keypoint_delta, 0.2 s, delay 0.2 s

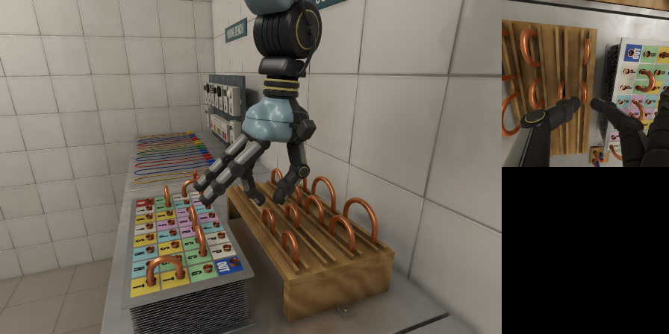R 32 220 486, -10 99 -4, -94 -11 -33, 16, tips 0 -21 176, 30 125 157, 0 19 178, -30 125 157. Camera 382, -1 32 95, 100 2 0

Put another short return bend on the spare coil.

R500506499505500501496499498t500500500i500501500m500500500r500499500
